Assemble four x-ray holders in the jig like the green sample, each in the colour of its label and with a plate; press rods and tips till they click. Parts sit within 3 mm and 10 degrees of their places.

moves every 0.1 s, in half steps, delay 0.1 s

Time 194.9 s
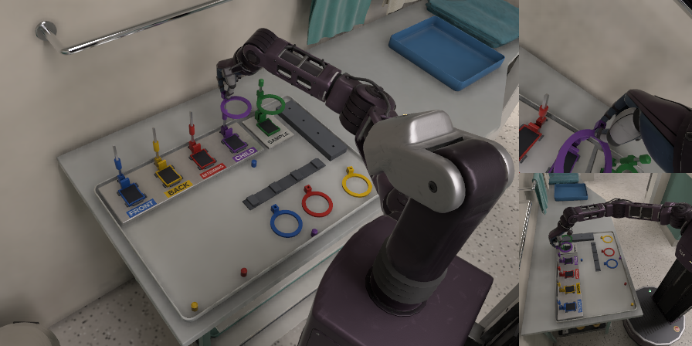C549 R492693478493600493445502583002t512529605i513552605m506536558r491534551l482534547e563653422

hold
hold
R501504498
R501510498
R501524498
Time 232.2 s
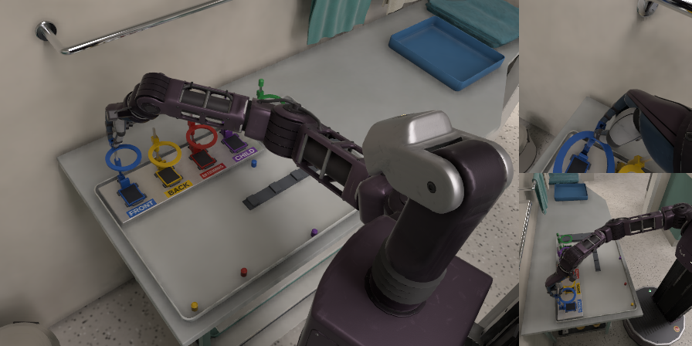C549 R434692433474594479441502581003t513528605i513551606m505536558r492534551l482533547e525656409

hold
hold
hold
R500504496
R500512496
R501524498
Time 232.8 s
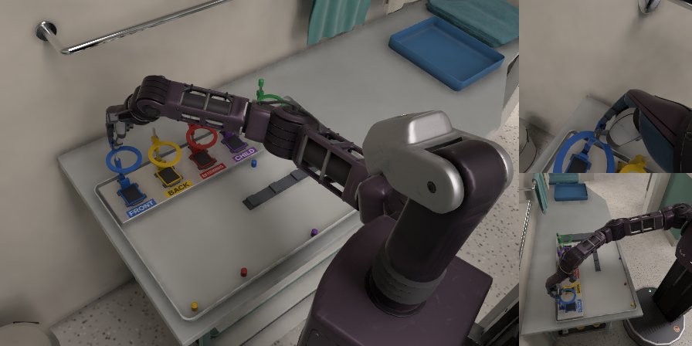C549 R434693433475594479441502581003t513528605i513551606m505536558r492534551l482533547e525657409

R501532498
R502536496
R500534496
R499522497
R501512498
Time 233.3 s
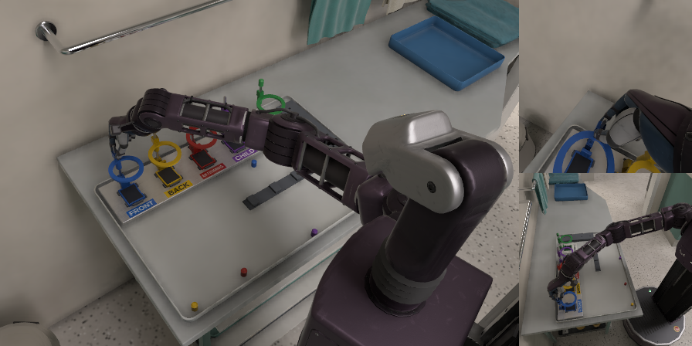C549 R434702433475594479441502581003t513528605i513551606m505536558r492534551l482533547e525661408

R501504498
hold
hold
Rt500503499
Rt500501500i500499500
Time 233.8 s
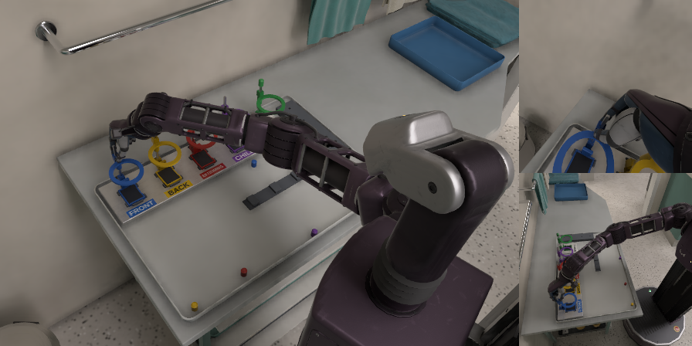C549 R434703433474594479441502581003t513528604i513551606m505536558r492534551l482533547e525662407

Rt500499500i500501500
Rt500497500i500503500
Rt500495500i500505500
Rt499491500i499508500m500500502r500500502l500500501
Rt499491500i499506500
Rt499495500l500499502
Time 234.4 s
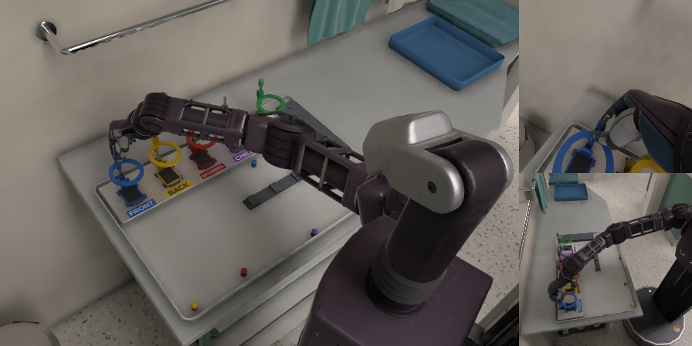C549 R434703433475594479441502581010t513523604i513556606m505536558r492534551l482533547e525662407

Rt500499500m500500502r500500502l500500501
Rt500502500i500500499l500500501
Rm500500502l500500501
Ri500499500m500500502r500500501
Rl500500501
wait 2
R502484496
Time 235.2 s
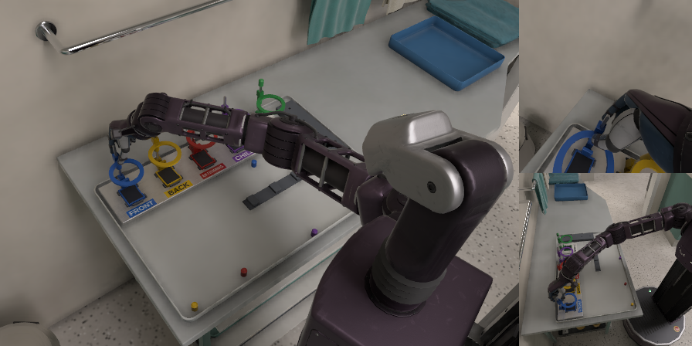C549 R433703433475594479441502581015t513520604i512559606m505536562r492534555l482533550e525662407

R502468496
R501446498502500501500e503472512
R499436497e499466513
R500444496502500501500e502472510
R502462496502500501500
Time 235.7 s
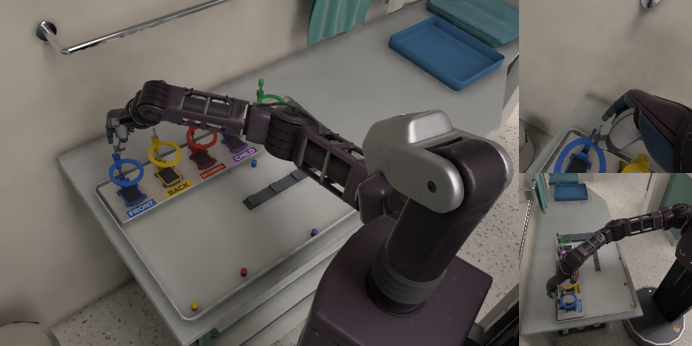C549 R434694433474594479441502581015t513520604i512559606m505536562r492534555l482533550e525657409

R501480498502500501500
hold
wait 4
R500498496
hold
hold
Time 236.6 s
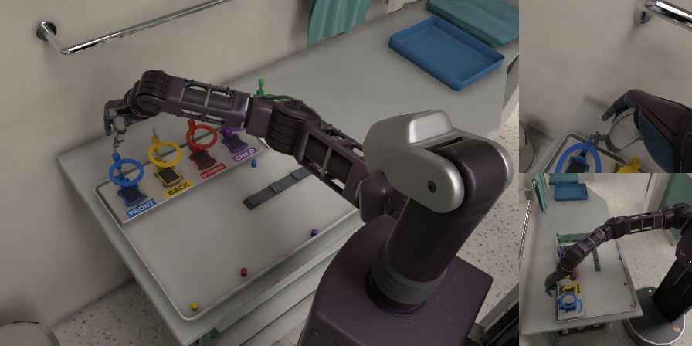C549 R434689433474594480441500581015t513520604i512559606m505536562r492534555l482533550e526655410

hold
Rt500499500i500502500m500500501
Rt500493501i501509501m499501510
Rt500482501i503519501m498512529
Rt500474500i505525499m498537540
Rt500476498i504520498m499549532
Ri505513497m501540514
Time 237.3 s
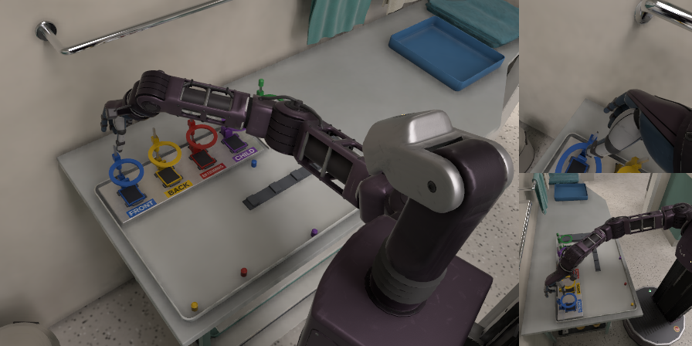C549 R434689433474594480441500581055t513500606i516580606m503555598r492534555l482533550e526655410

Rm502524502
hold
Ri501501500
R506500492502496501500t500511501i500484501m500488500
R516500483503490499500m500488500
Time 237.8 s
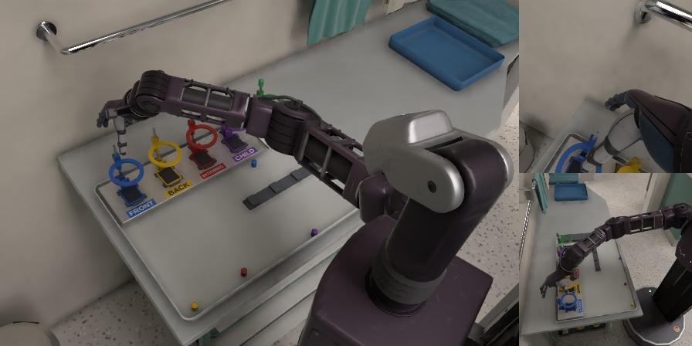C549 R434689433474594480441500581080t512490603i520589604m505589605r492534555l482533550e526655410

R536502470503478497500t500514501i500487500m500488500
R558506454505464494500t500511500i500490500m500488500
R575516442506452492500t500511500i500488500m500488500
R581526434508448493500t500512500i500488500m500488500
R583534430508446493500t500511500i500490500m500488500
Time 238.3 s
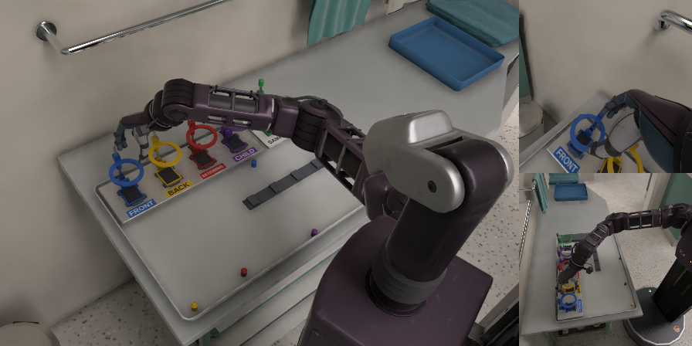C549 R447692422483596479420499560045t513509605i520565605m505568605r492534555l482533550e538658416

R585538431510446493500t500510500i500495500m500495500e579508519
R585540431509446495500t500503500i500497500m500495500
R585542429509444495500t500504500m500497500
R585540429509444495500t500503499i500497499m500497499
R585540429510446498500t500501500i500499500m501500500
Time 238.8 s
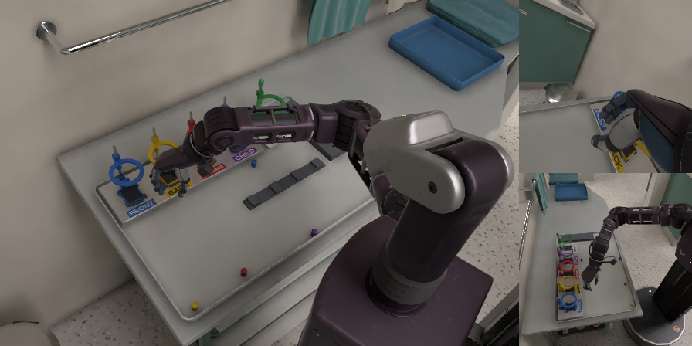C549 R469702405497599484401499516026t513519605i520558605m505558605r492534555l482533550e558661420

R585540429509446500500t500501500m501500500
R587540430509446500500
R587542430511444501500m500499500
R587542430510444502500
R582540432510448502500
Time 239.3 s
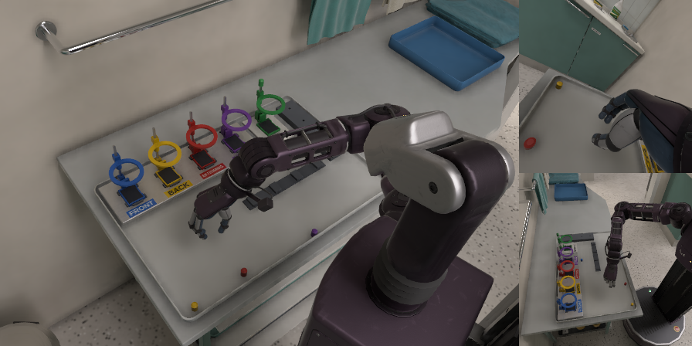C549 R492713388502600494405500468024t513521605i520557605m506558605r492534555l482533550e574662419

R575540438508454502500
R559536452505464503500
R536528470502476501500
R518518484500488500500
R506508492500496500500
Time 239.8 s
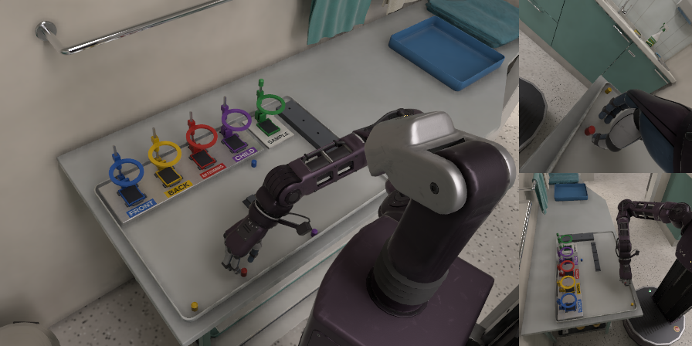C549 R507721376500600500421500439024t513521605i520557605m506557605r492534555l482533550e583663418

Re499494502
hold
hold
hold
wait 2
R497500501
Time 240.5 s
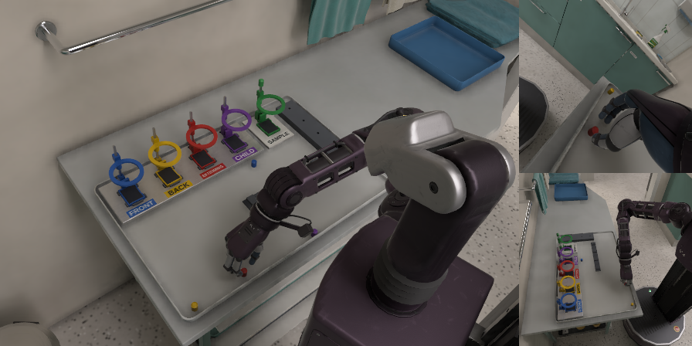C549 R508722376500600500421500439024t513521605i520557605m506557605r492534555l482533550e583662418

hold
hold
hold
R501514498
R501526498
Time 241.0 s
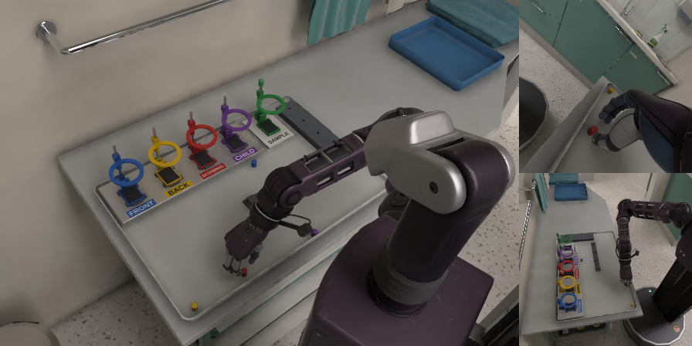C549 R507722376500600500421500439024t513521605i520557605m506557605r492534555l482533550e583662418

R501526498
R501520498
hold
R498504499
hold
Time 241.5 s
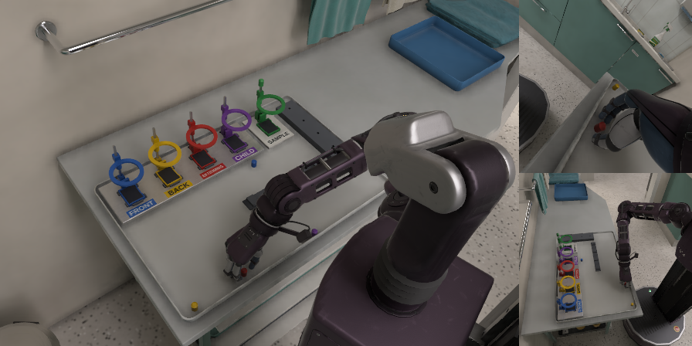C549 R508727376500600500421500439024t513521605i520557605m506557605r492534555l482533550e583665417

hold
Rt500506500i500495500m500495500
hold
Ri500495500m500495500
Rt500505500i500494500m500495500
Rt500505500i500495500m500495500
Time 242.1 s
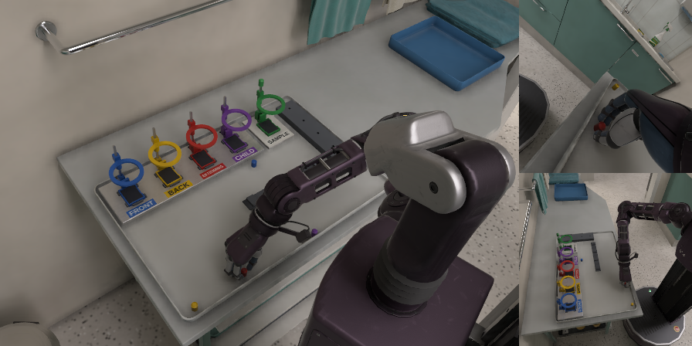C549 R508727376500600500421500439014t513526605i520553605m506553605r492534555l482533550e583665417

Rt500505500i500494500m500495500
Rt500500499i500499500
R501500498t501509497i499496498m499497498
Rt502516494i498493497m499494497r499500498l500500498
Rt502522492i498490496m499492496l501500498
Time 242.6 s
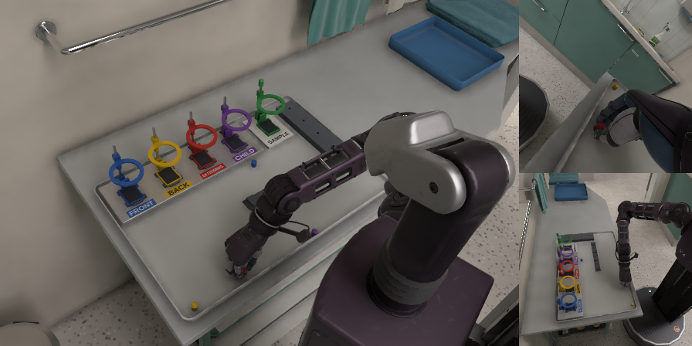C549 R508727376500600500421500439008t513527605i520549606m506549606r492534555l482533550e583665417

Rt502520492m500492496r500500498
Ri498489496r500500498l501501498
Rt502517493r500500498
Rr500500498l500500498
hold
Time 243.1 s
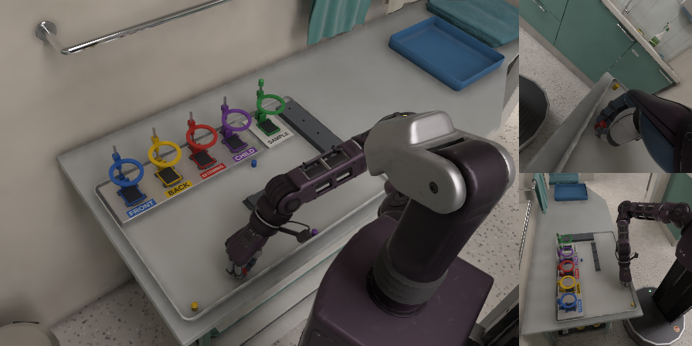C549 R508727376500600500421500439005t512531604i520549606m506549605r492534552l483534547e583665417

R499498497t503517493r500500498l500500498
R498490499
R497478501
R492464516500506500500m499491495r500501498l500501498
R484454535500512500500
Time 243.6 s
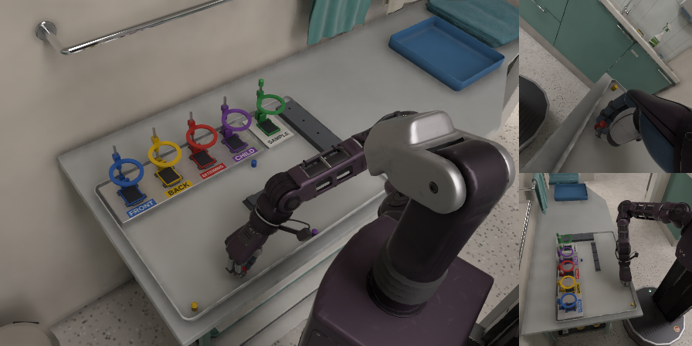C549 R508725376500600500421500439005t512531604i520549606m506549605r492534550l482534545e583664417

R475454559500520500500
R466456579500528500500
R463458591500532500500r500501499l500501500
R460460596501534498500
R459460598503534499500
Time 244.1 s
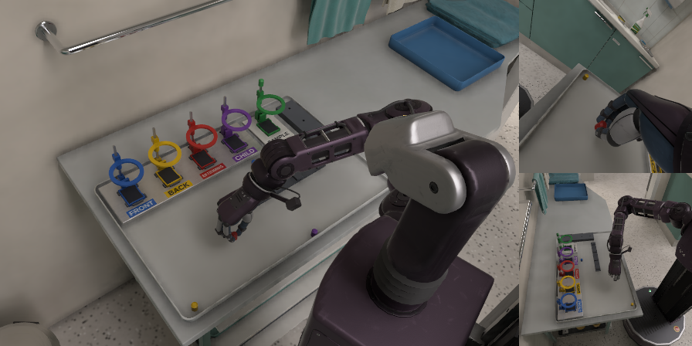C549 R501714393500600499410500456005t512531604i520549606m505548605r492535548l482535543e584657419

R460460596502534501500
R460460596502534501500
R460460596502534501500
R460458596502534501500e465488508
R460460596502534501500e461486508
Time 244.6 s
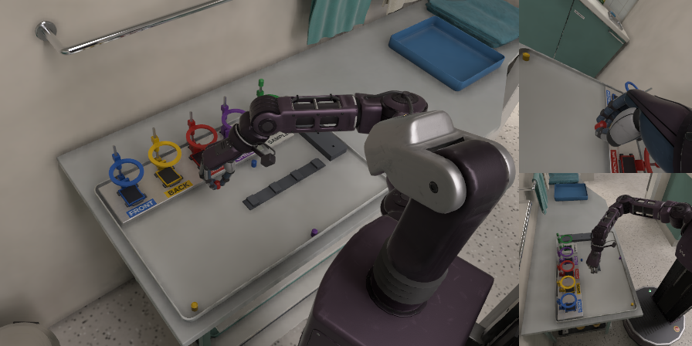C549 R490703419500600500401500485005t512531604i520549606m505548605r492536547l482535543e579655421

R460460596502534501500e455488508
R460460596502534501500e447490506
R460460596503534499500e441490504
R461462594503534499500e437484502
R464470587504532502500
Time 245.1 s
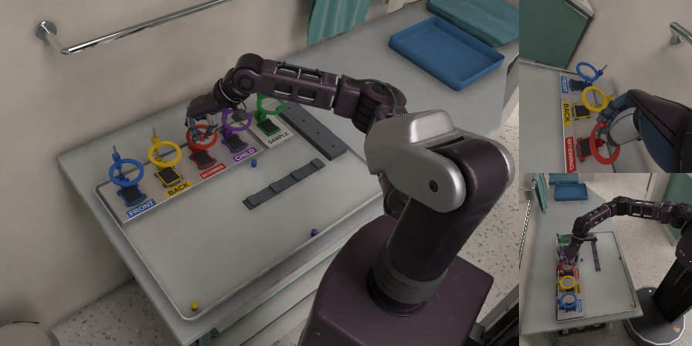C549 R480693445500600499401500516005t512531604i520549606m505548605r492536547l482535543e566651423

R469480576505528504500
R478492552505520504500
R487502529505512503500
R495502511504506502500
hold
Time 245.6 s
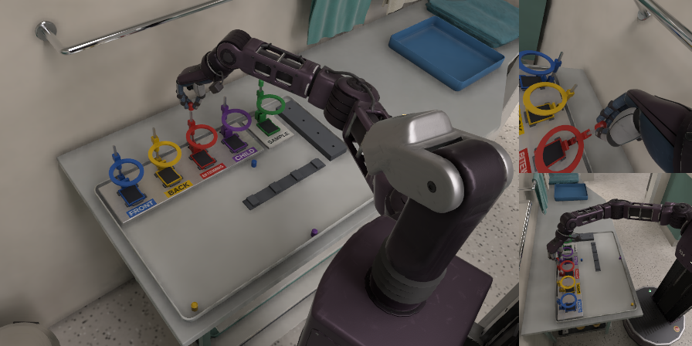C549 R473689463498600501407498536005t512531604i520549606m505548605r492536547l482535543e554649422

hold
hold
Ri498488495
hold
hold
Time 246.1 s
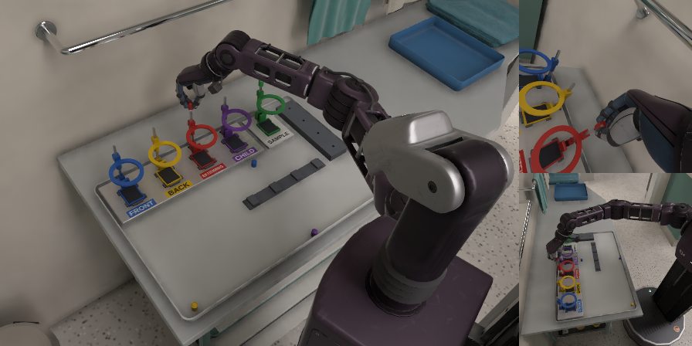C549 R473689463498600502407497537004t512531604i521548605m505548605r492536547l482535543e554650422

hold
R502502496503500503500
R503506495502500505500
R503510495502500505500
R502512496
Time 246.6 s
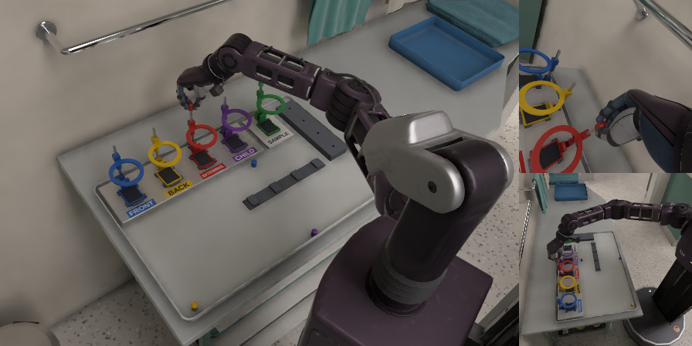C549 R473690463495600503407495537004t512531604i521548605m505548605r492536547l482535543e555650422

R501512498
R499510497t504517494m500492496
hold
hold
hold
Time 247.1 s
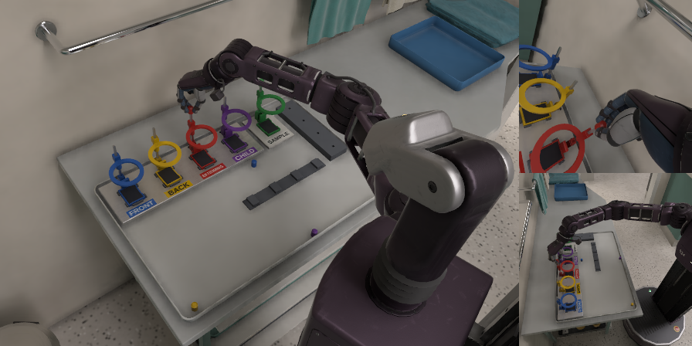C549 R473693463494600503407494537004t512531604i521547605m505548605r492536547l482535543e556652422

R502502496499500502500
R502504496
R502506496
R502508496503500499500
R500510496
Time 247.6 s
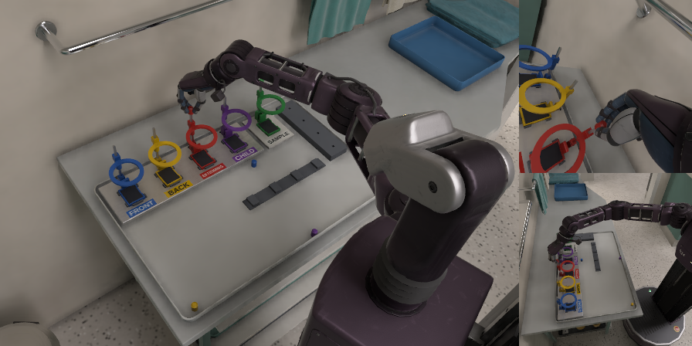C549 R473693463493600503408493537004t512531604i521548605m505548605r492536547l482535543e556652422

R500510496
Rt505517493i496488495
hold
hold
R502506496501500498500
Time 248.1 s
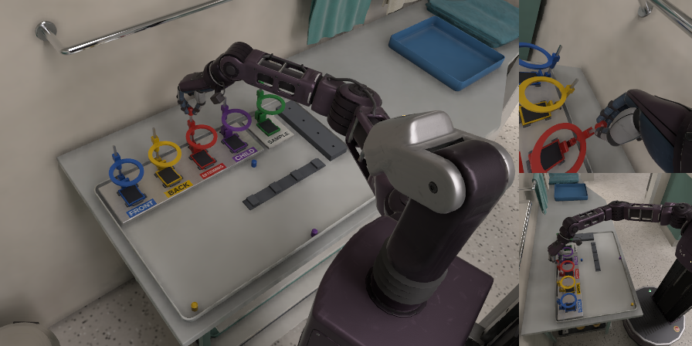C549 R473694463494600504408492537004t512531604i520548605m505549605r492536547l482535543e556653422

R500506496500500496500
R500506496501500494500
hold
R500508496
hold
